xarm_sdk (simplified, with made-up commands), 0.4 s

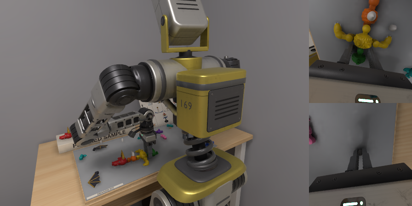R 333 -254 27, 0 1 -100, -1 -100 -1, 12. L 299 22 28, -1 0 -100, 99 -13 -1, 43. Base. Camera -405 377 516, 83 -48 -27, -51 -86 -4
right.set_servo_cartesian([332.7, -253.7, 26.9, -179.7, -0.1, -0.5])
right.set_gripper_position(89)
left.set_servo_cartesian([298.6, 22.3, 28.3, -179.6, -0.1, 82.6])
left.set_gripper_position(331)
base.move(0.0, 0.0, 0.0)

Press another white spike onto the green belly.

right.set_servo_cartesian([332.8, -253.7, 26.6, -179.7, -0.1, -0.5])
right.set_gripper_position(0)
left.set_servo_cartesian([301.2, 24.1, 55.8, -179.6, -0.1, 80.2])
